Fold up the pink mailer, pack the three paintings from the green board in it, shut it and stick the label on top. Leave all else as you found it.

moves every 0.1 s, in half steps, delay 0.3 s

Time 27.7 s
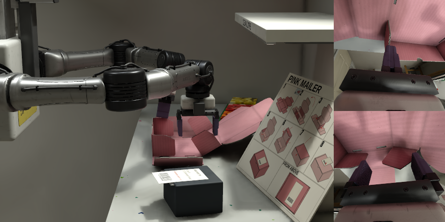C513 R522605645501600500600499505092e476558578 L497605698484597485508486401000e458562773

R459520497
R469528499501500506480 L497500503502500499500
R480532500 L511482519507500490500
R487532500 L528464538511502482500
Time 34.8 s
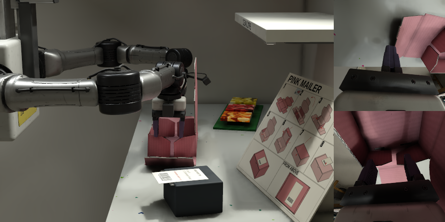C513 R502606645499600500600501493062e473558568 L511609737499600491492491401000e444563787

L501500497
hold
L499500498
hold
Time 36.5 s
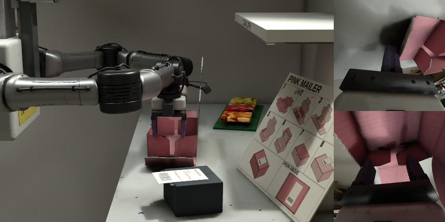C513 R502605645500600500600500493071e473558568 L511610726498596472493472404007e445566786

L493470459496500502524
L494476452
L494484452498500501516
L492494449
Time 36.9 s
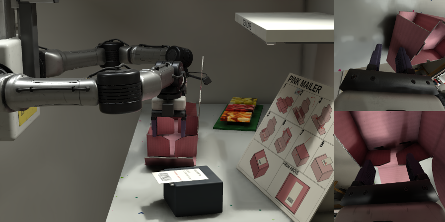C513 R502606645500600500600500493072e473558568 L510601717498595469494469405043e449562783

L493504446500500500504
L492516440
L492524438
L491536451e521510477
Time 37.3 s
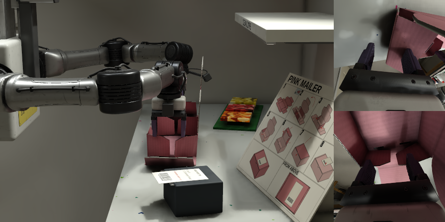C513 R502606645500600500600500493071e473558568 L509598706497595468494468406066e453562778

L492544468e514514483
L494544487506502499500e511512486
L497540497515500500490e511502486
L496534506526500499500
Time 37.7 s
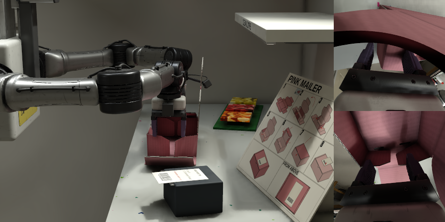C513 R502605645500600500600500493071e473558568 L509604695497595468494468406066e458564773

L495528509530500497479
L495530504530500497500
L495534498528500498476
L496526502522500499500
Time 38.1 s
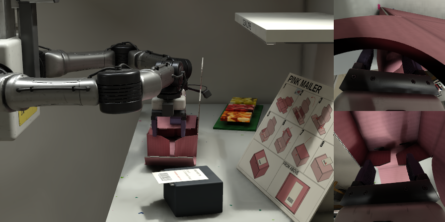C513 R502605645500600500600500493071e473558568 L509611695498597477493477403064e460564770

L497512508513500500480
L497506512507500501500
L496504515503500501490
L497504512500500500490
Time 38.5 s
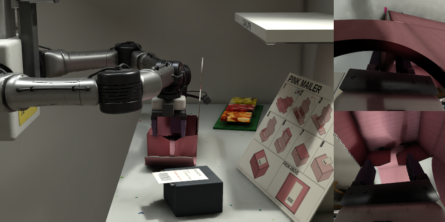C513 R502605645500600500600500492071e473558568 L509616695500600497493497400031e464563765

L497504512500500500490
hold
L496506506500500500494
L494516507
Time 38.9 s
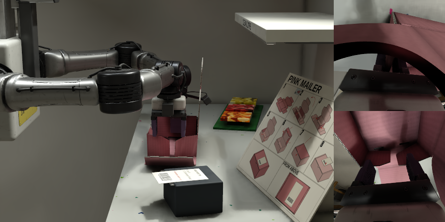C513 R502605645500600500600500492072e473558568 L509617697500600500493500400016e464563765

L492530506
L486542504
L482548504
L482540504
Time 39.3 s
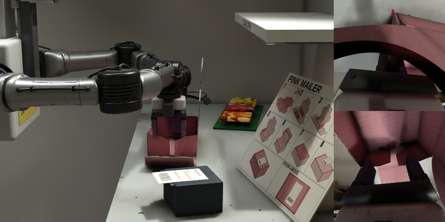C513 R502605645500600500600500492072e473558568 L509617698500600500493500400010e463563766

L481536502499500503500
hold
hold
R493494494501504502460 L487520501
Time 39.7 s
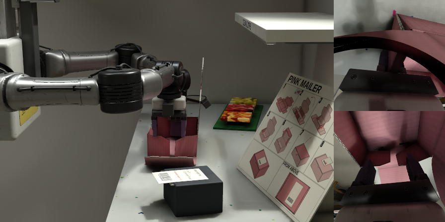C513 R503606645501600500600499492071e473558568 L509620698500600500493500400009e463565766

R493466485502510504460 L492510501
R497460473503522503460 L492508501
R500474462503532501460e486482465
R502488455501536502460e484488459
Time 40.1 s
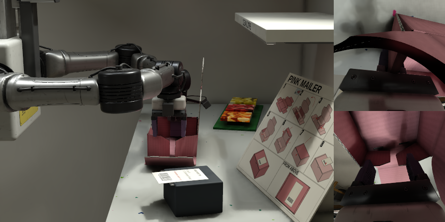C513 R502604644500600500600500490072e473556567 L508620698500600500493500400009e463565766

R501496453501536502460e483492462
R499504454503536501460 Le500498500
R497506455503536503460
R499508454502538504500
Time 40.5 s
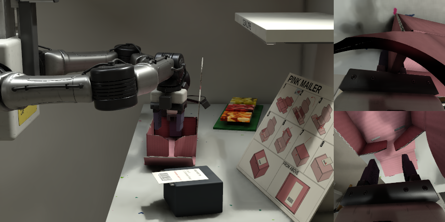C513 R502599637499600501596501471049e470554561 L508620698500600500493500400009e463565766

R499512454501538502500
R499510454501536502500
R497510455503536501500
R497510455503536501500
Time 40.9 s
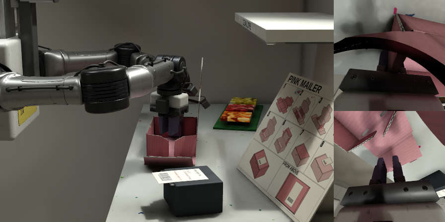C513 R502600626498600503582503443009e465554551 L508620698500600500493500400009e463564766

R497510455502536504500
R499512454502538504500
R498514457501538502500
R498520461503536501500
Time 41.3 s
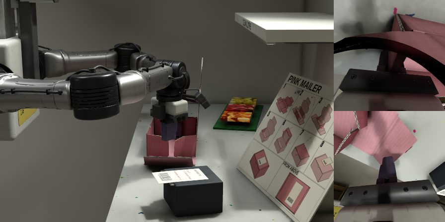C513 R502602616499600506564505423000e460556542 L508620698500600500493500400009e463564766

R498526468503536501500
R497532475501536502500
R497538484501536502500
R499542492503538501500e495516494
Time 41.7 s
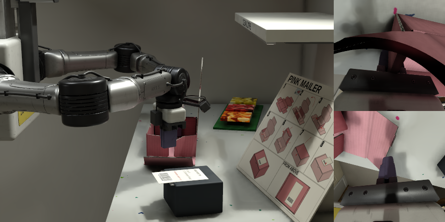C513 R502604609499600507543507410000e457558537 L508620698500600500493500400009e463564766

R498542496503538501500e496510495
R499540498502536504500e499514498
R499536503503534503500
R500522520513522500500
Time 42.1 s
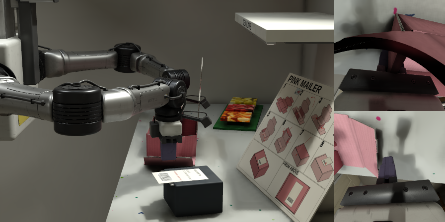C513 R502612605500600509516509402000e454561534 L508620698500600500493500400009e463564766

R501506535522508499500
R502482543522500499500
R503460545517498499512
R503448549513500499500
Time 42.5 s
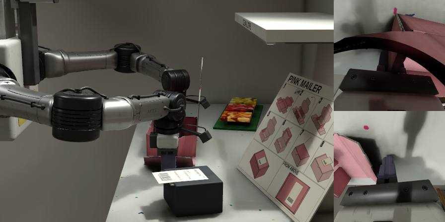C513 R502619607501599516493516402000e454566534 L508620698500600500493500400009e463564766

R503446554511500499526
R503450549508500499500
R502456539506500499529e517478523
R501462537504500500500e517480523
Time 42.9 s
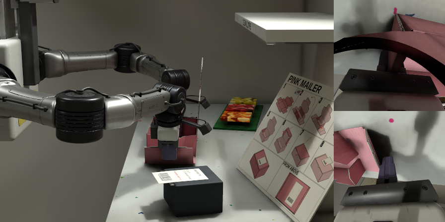C513 R503611618502596527493527404007e457564538 L508620698500600500493500400009e463564766

R501468541504500500525e520482528
R502478548
R501486550502500499517
R502492552
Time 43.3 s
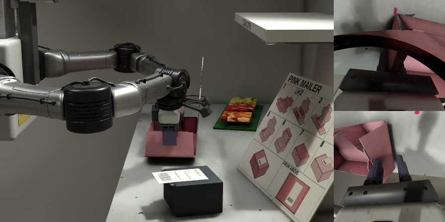C513 R503601627502595531493531405043e461560543 L508620698500600499493499400009e463564766

R503504554500500500504
R502514558
R503522560
R502534548
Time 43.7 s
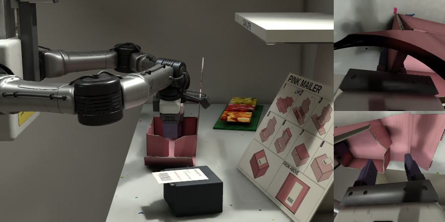C513 R504599638503595532493533406067e466559551 L508620698500600500493500400009e463564766

R501544530
R500544513494500501500e510510522
R501544502485500500490 L497508499
R499548494477500502500
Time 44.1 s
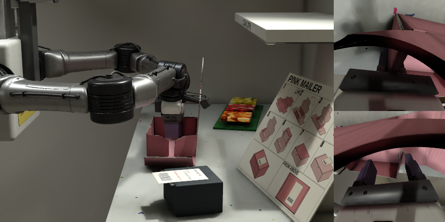C513 R505603648502595532493532406067e470561559 L508620698500600500493500400009e463564766

R499554492471498504479
R497566497472498506500
R498572505478496505474
R498500501500500500500 L498500501500500500500
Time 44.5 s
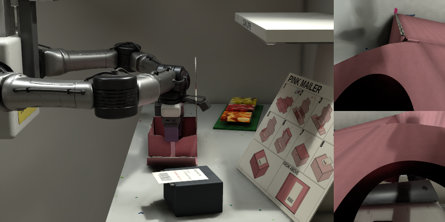C513 R505607649504598521493521403065e472559564 L508620698500600500494500400009e463563766

R496464500513500499511
R499466494508500499500
hold
hold
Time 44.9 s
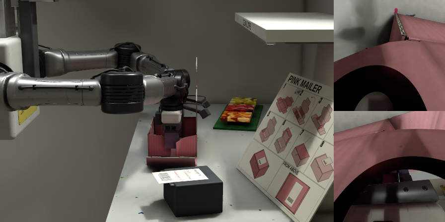C513 R504612649502600505492505400031e474558571 L508620699500600500494500400009e463564766

L499502503
hold
hold
R500502500
